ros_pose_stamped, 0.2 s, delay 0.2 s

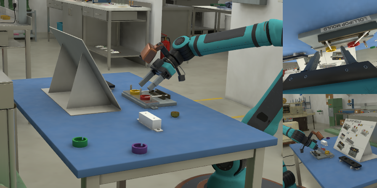R 366 -184 51, 76 6 -65, -7 100 0, 68. Camera 1091 1527 476, -37 -90 -24, -93 37 3
pose: {position: {x: 0.3665, y: -0.1845, z: 0.0506}, orientation: {x: -0.033, y: 0.906, z: 0.018, w: 0.421}}
gripper: {position: 0.0678}

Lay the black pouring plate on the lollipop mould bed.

pose: {position: {x: 0.3836, y: -0.2331, z: 0.0800}, orientation: {x: 0.102, y: 0.933, z: -0.035, w: 0.344}}
